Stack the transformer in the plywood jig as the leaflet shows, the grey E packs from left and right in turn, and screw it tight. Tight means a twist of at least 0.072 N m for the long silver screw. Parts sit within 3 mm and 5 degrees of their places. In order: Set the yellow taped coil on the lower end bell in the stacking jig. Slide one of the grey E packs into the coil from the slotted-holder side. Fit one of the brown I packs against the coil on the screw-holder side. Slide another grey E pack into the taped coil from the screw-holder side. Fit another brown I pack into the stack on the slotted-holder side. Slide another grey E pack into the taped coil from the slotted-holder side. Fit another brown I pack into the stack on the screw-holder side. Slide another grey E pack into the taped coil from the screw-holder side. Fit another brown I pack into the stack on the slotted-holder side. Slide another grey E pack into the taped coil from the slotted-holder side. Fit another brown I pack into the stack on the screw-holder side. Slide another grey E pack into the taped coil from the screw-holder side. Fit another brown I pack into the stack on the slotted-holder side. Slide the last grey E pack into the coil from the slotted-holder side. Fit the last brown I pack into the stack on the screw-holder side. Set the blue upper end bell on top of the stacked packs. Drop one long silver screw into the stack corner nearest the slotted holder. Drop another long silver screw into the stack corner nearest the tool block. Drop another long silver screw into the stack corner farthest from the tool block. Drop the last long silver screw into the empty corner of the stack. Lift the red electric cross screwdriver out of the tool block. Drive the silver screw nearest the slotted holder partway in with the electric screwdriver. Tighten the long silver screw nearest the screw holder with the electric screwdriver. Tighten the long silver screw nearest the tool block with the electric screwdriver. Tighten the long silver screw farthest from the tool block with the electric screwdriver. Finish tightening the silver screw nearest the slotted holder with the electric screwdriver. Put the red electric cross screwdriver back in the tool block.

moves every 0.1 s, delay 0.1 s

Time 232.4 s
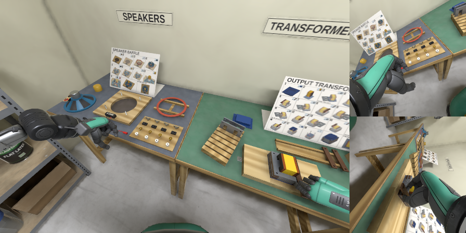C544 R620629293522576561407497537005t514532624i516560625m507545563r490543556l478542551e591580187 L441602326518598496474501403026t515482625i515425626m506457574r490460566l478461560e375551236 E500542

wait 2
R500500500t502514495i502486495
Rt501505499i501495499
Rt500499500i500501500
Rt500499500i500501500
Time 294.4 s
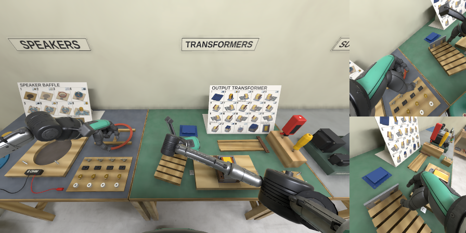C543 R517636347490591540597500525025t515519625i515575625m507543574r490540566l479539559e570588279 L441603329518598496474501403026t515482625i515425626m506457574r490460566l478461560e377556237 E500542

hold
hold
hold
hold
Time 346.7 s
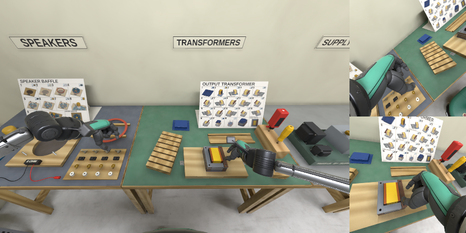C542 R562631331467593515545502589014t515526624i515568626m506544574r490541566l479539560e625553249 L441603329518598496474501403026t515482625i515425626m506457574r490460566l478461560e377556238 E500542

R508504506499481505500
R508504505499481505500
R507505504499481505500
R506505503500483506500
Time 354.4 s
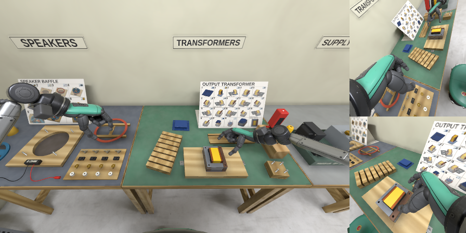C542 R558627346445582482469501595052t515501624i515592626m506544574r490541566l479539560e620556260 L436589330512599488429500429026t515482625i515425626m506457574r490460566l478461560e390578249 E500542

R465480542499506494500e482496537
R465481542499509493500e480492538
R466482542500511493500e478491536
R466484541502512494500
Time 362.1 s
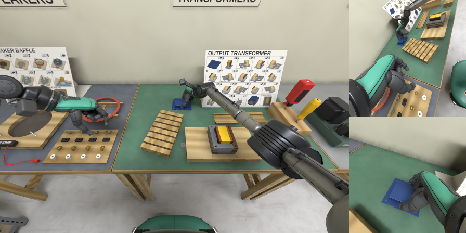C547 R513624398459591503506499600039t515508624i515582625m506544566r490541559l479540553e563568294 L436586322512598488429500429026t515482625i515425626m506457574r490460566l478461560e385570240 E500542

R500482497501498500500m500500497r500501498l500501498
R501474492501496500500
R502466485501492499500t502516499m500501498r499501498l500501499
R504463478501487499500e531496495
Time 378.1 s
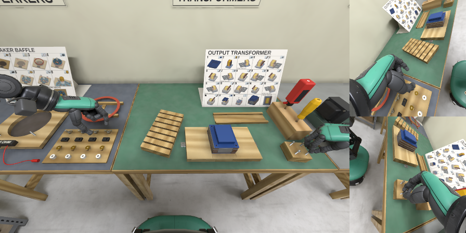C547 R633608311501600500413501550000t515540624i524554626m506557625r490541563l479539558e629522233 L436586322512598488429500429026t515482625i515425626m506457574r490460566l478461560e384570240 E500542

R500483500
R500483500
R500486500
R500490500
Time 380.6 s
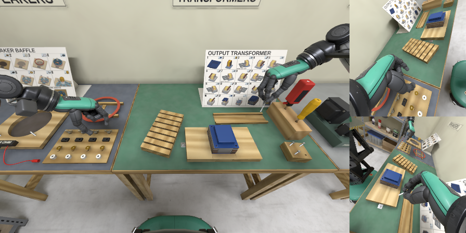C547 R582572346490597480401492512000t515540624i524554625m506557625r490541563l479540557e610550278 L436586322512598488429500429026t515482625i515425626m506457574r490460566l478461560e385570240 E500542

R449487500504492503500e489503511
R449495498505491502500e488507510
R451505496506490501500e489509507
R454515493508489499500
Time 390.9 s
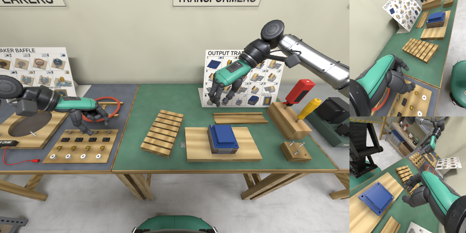C547 R543575341499600498403499474018t515531625i524563626m506564625r490540566l478539560e607543282 L436586322512598488429500429026t515482625i515425626m506457574r490460566l478461560e384570240 E500542

hold
B500502500
B500511500
B499525500
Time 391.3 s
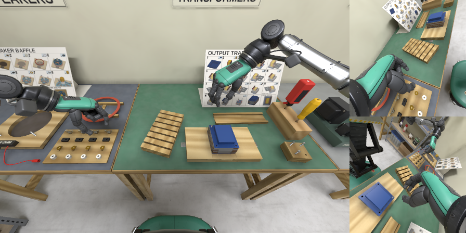C547 R543575341499600498403498474018t515531625i524563626m506564625r490540566l478539560e606543283 L435586322512599488429499429026t515482625i515425626m506457574r490460566l478461560e383570240 E500542

B499536501
B499542501
B499541501
B499534500
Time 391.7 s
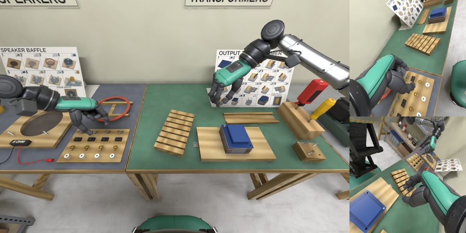C547 R543575341500600498403499474018t515531625i524563626m506564625r490540566l478539560e609543283 L436586322512598488429500429026t515482625i515425626m506457574r490460566l478461560e386570240 E500542

B500520500
hold
hold
hold
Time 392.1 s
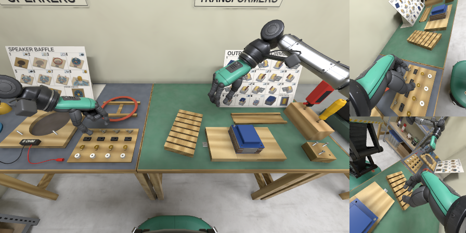C547 R543575341499600498403499474018t515531625i524563626m506564625r490540566l478539560e607543282 L436586322512598488429500429026t515482625i515425626m506457574r490460566l478461560e385570240 E500542

hold
hold
hold
hold
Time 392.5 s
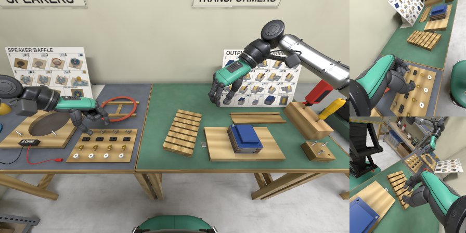C547 R543575341499600498403499474018t515531625i524563626m506564625r490540566l478539560e608543283 L436586322512598488429500429026t515482625i515425626m506457574r490460566l478461560e385570240 E500542

hold
hold
hold
R505501499500500501500
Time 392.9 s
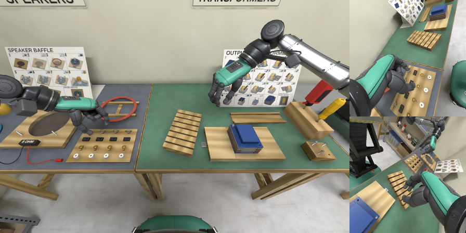C547 R543575341499600498403499474018t515531625i524563626m506564625r490540566l478539560e607543282 L436586322512598488429500429026t515482625i515425626m506457574r490460566l478461560e384570240 E500542

R513504498499500502500
R527508497498500503500
R539511496497500504500
R548513495496500504500
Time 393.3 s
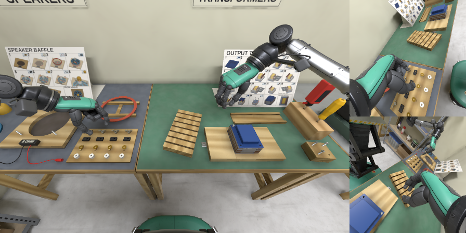C547 R554578340495600495404494474018t515531625i524563626m506564625r490540566l478539560e611545278 L436586322512598488429500429026t515482625i515425626m506457574r490460566l478461560e385570240 E500542

R553515493496501504500
R555515492496501504500e514499481
R554515491496501503500e512497483
R554515489497502501500
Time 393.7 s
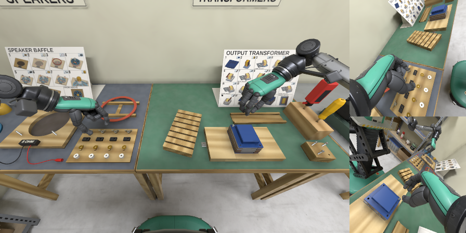C547 R577584336489599490404487476018t515531625i524563626m506564625r490540566l478539560e617545270 L436586322512598488429500429026t515482625i515425626m506457574r490460566l478461560e384570240 E500542

R554515488497502499500
R553514487498503499500
R552514486499503498500
R552515484500504497500
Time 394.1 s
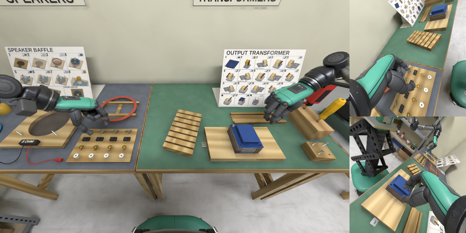C547 R600591330490599487403487481018t515531625i524563626m506564625r490540566l478539560e621544264 L436586322512598488429500429026t515482625i515425626m506457574r490460566l478461560e384570240 E500542

R551515483500505497500
R551515482501505496500
R550515481503506495500
R550516480504507495500
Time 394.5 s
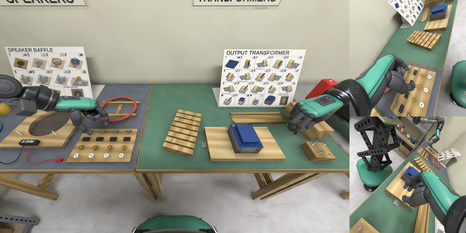C547 R622598323494599490401493488018t515531625i524563626m506564625r490540566l478539560e624543257 L436586322512598488429500429026t515482625i515425626m506457574r490460566l478461560e384570240 E500542

R549517480505507495500
R544516481505506496500
R538513483505506496500
R527509488504504497500
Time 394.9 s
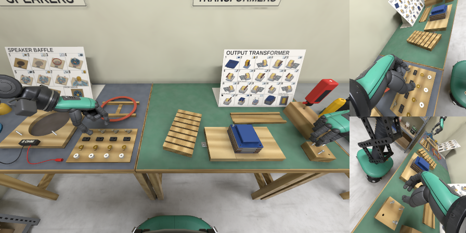C547 R642604315500600498400499498018t515531625i524563626m506564625r490540566l478539560e626542251 L436586322512598488429500429026t515482625i515425626m506457574r490460566l478461560e384570240 E500542

R517506492502503498500
R507503497
R502501499
hold
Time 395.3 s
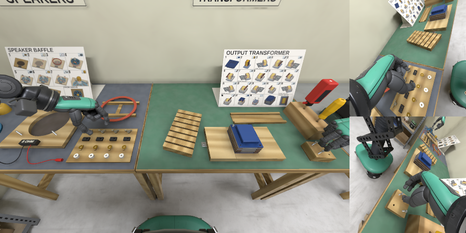C547 R646606313501600499400501500018t515531625i524563626m506564625r490540566l478539560e627542250 L436586322512598488429500429026t515482625i515425626m506457574r490460566l478461560e384570240 E500542

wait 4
R500502500
R500504500
R500508500e499499502
R499511501
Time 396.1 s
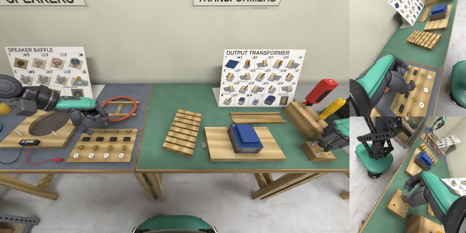C547 R646607313501600499400501500018t515531625i524563626m506564625r490540566l478539560e627542250 L436586322512598488429500429026t515482625i515425626m506457574r490460566l478461560e384570240 E500542

R500510501501499500500
R500509500
R500506500
R500503500
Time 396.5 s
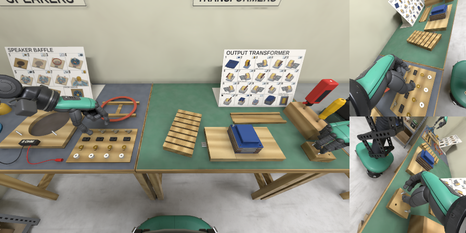C547 R646612313501600500400501499018t515531625i524563626m506564625r490540566l478539560e626543251 L436586322512598488429500429026t515482625i515425626m506457574r490460566l478461560e384570240 E500542

R500501500
hold
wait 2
Rt500506500i500494500m500495500
hold
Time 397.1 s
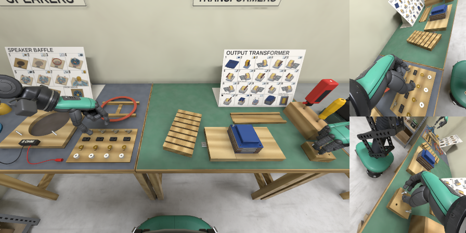C547 R646612313501600500400501499017t515531625i524563626m506564625r490540566l478539560e626543251 L436586322512598488429500429026t515482625i515425626m506457574r490460566l478461560e384570240 E500542

Rt500506500i499493500m500495500
Rt500506500i499493500m500495500
Rt500505500i500493500m500495500
Rt500506500m500495500
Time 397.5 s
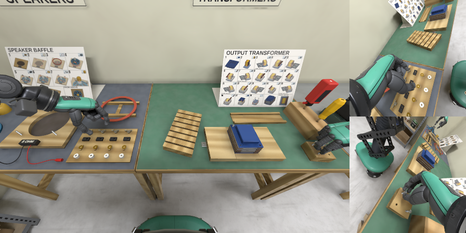C547 R646612313501600500400501499003t515538625i524555626m506557626r490540566l478539560e626543251 L436586322512598488429500429026t515482625i515425626m506457574r490460566l478461560e384570240 E500542

Rt501504498i500497498m500499499
Rt501505498r500500499l501501499
Ri499499499r500500498l501501498
Rt500503499m500498499
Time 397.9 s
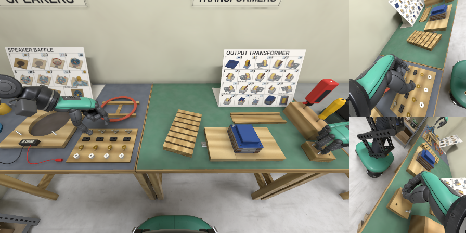C547 R646612313501600500400501499000t515540624i524552625m506557625r490540565l479539559e626543251 L436586322512598488429500429026t515482625i515425626m506457574r490460566l478461560e384570240 E500542

Rr500501498l500500498
hold
hold
R500498500
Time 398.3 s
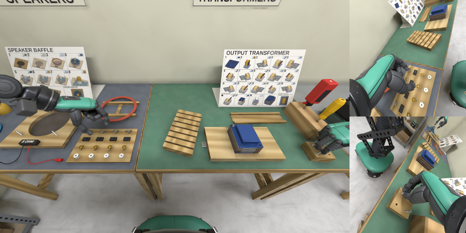C547 R646612313501600500400501499000t515540624i524553626m506556625r490541563l479540557e626543251 L436586322512598488429500429026t515482625i515425626m506457574r490460566l478461560e384570240 E500542

R500496500
R500492500
R500489500
R500486500
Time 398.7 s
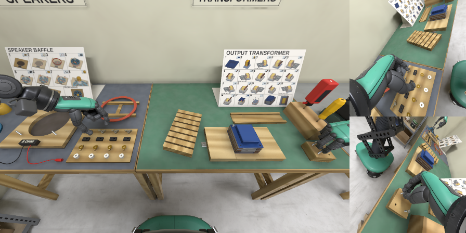C547 R646609313501600500400501499000t515540624i524553626m506556625r490541563l479540557e626542251 L436586322512598488429500429026t515482625i515425626m506457574r490460566l478461560e384570240 E500542

R499484500
R494482503499501500500
R488481507498502499500
R478483513497503498500
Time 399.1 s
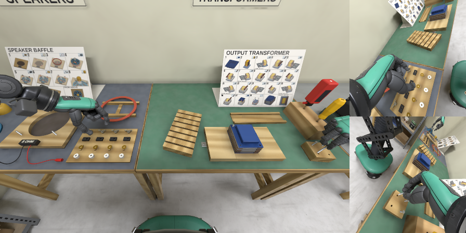C547 R644602315502600499400502501000t515540624i524553626m506556625r490541563l479540557e627540249 L436586322512598488429500429026t515482625i515425626m506457574r490460566l478461560e384570240 E500542

R468486519495504498500
R459488523495507497500
R454489524495509495500
R452488523496511495500
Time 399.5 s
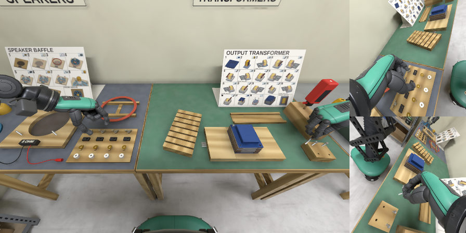C547 R627597323507599491401508510000t515540624i524552626m506556625r490541563l479540557e627540250 L436586322512598488429500429026t515482625i515425626m506457574r490460566l478461560e384570240 E500542

R451487522497514495500
R451486520498516495500
R451485518499517495500
R451484516501517496500e500495502
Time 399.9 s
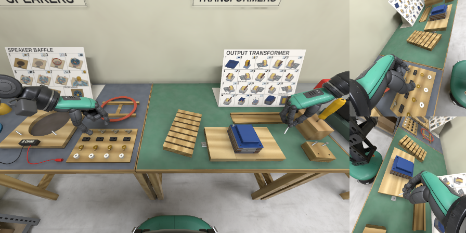C547 R606591332512598486406516531000t515540624i524552626m506556625r490541563l479540557e626540252 L436586322512598488429500429026t515482625i515425626m506457574r490460566l478461560e384570240 E500542

R450484514502518497500
R451484512503518498500
R450484511505517500500
R450485509506516502500
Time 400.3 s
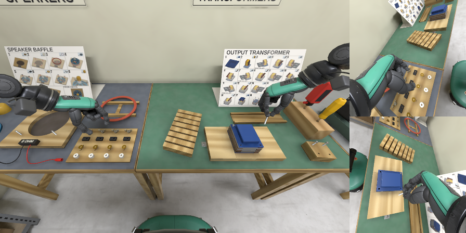C547 R585584338512599488418516555000t515540624i524552626m506557625r490541563l479540557e626538254 L436586322512598488429500429026t515482625i515425626m506457574r490460566l478461560e384570240 E500542

R451486507507514504500
R455488504508511505500
R462490502508508506500
R473494501506505505500
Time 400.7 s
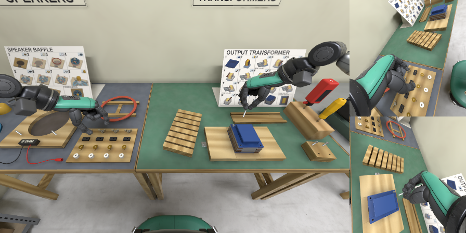C547 R565579341504600497427505569000t515540624i524552626m506557625r490541563l479540557e625539256 L436586322512598488429500429026t515482625i515425626m506457574r490460566l478461560e385570240 E500542

R484497501503503504500
R492499500501501502500
hold
R500500500
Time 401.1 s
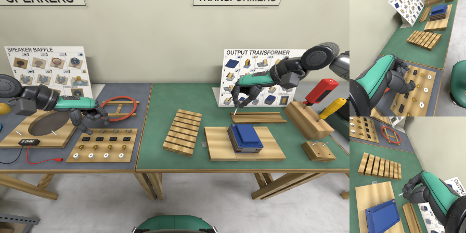C547 R560578341500600500429500570000t515540624i524552626m506557625r490541563l479540557e625539256 L436586322512598488429500429026t515482625i515425626m506457574r490460566l478461560e384570240 E500542

hold
hold
B500492500
B500479500
B500466501
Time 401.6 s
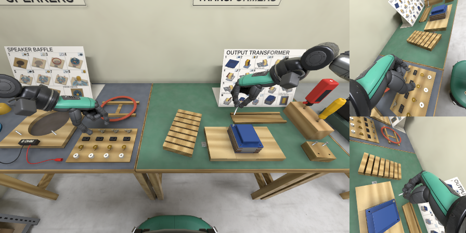C547 R561577341501600500429501570000t515540624i524552626m506557625r490541563l479540557e628539256 L436586322513598488429500429026t515482625i515425626m506457574r490460566l478461560e388570240 E500542

B501459501
B501457500
B500462500
B500473500
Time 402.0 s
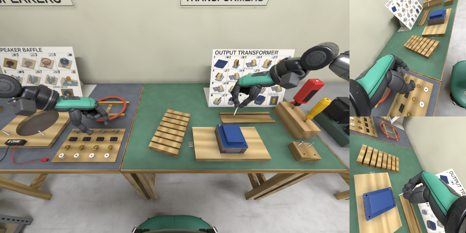C547 R560578341500600500429500570000t515540624i524552626m506557625r490541563l479540557e625539256 L436585322512599488429500429026t515482625i515425626m506457574r490460566l478461560e385570240 E500542

B500487500
hold
hold
hold
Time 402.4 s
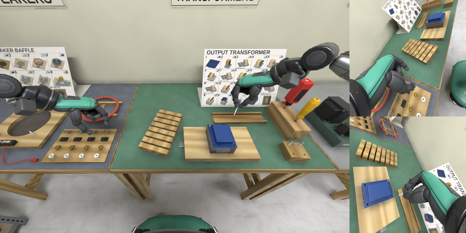C547 R560578341500600500429500570000t515540624i524552626m506557625r490541563l479540557e625539256 L436586322512599488429500429026t515482625i515425626m506457574r490460566l478461560e384570241 E500542

hold
hold
hold
hold
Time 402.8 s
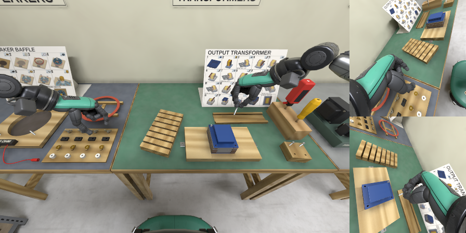C547 R560578341500600500429500570000t515540624i524552626m506557625r490541563l479540557e625539256 L436586322512598488429500429026t515482625i515425626m506457574r490460566l478461560e384570240 E500542

hold
hold
R500513499
R500525499
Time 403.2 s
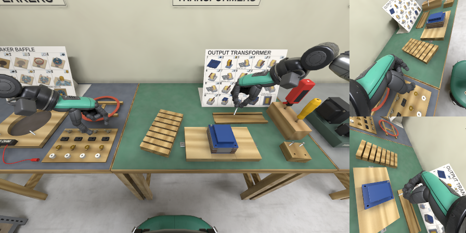C547 R560578341500600500429500570000t515540624i524552626m506557625r490541563l479540557e625540256 L436586322512598488429500429026t515482625i515425626m506457574r490460566l478461560e385570240 E500542

R500528499501500500500
R500523499
R500513499
hold
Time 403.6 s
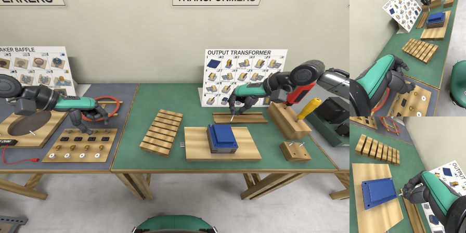C547 R560589340500600501429500570000t515540624i524552626m506557625r490541563l479540557e625541255 L436586322512598488429500429026t515482625i515425626m506457574r490460566l478461560e384570240 E500542

R500500500
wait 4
R500501500
R500502500499500501500
R500505499499500502500
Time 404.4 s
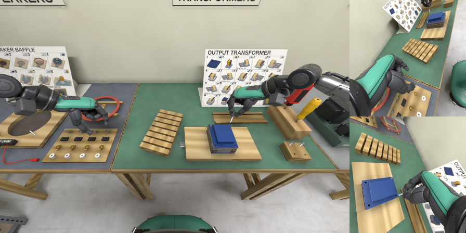C547 R560590340500600501429500570000t515540624i524552626m506557625r490541563l479540557e625542255 L436586322512598488429500429026t515482625i515425626m506457574r490460566l478461560e384570240 E500542

R500507499499500502500
R500508499499500502500
R500507500
R500505500
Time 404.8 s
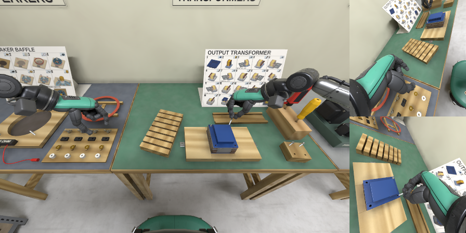C547 R560593340497600499429499570000t515540624i524552626m506557625r490541563l479540557e625542254 L436586322512598488429500429026t515482625i515425626m506457574r490460566l478461560e384570240 E500542

R500503500
hold
hold
hold
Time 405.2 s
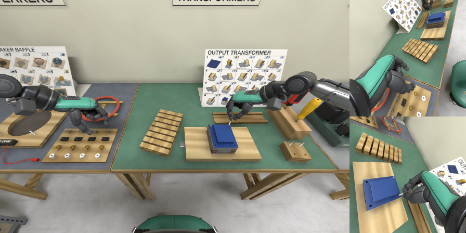C547 R560594340497600499429499570000t515540624i524552626m506557625r490541563l479540557e625543254 L436586322512598488429500429026t515482625i515425626m506457574r490460566l478461560e384570240 E500542

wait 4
R500500499
hold
hold
R500501500
hold
R500501500
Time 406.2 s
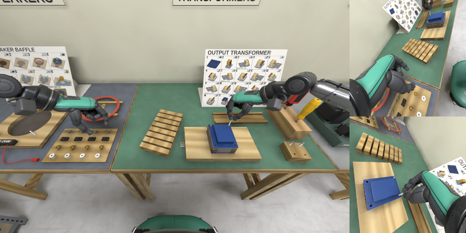C547 R560594340497600499429499570000t515540624i524552626m506557625r490541563l479540557e625543254 L436586322512598488429500429026t515482625i515425626m506457574r490460566l478461560e384570240 E500542

R500501500
R500502500
R500502500
R500502500
